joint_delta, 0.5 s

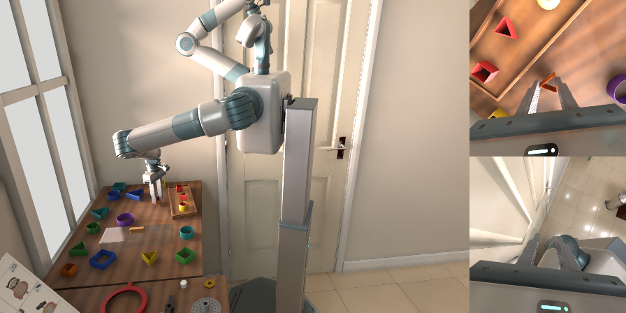R joints 114 -14 12 126 14 97 -16, 108 -314 735, -32 -26 -91, -63 77 0, 41. L joints 74 14 -110 82 -104 64 -108, 589 31 30, 0 0 -100, 4 100 0, 40. Torso joints 917. Base. Camera -245 1166 807, 31 -87 -38, -94 -33 -2

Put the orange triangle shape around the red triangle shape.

L544504514656482558673497 B500500500
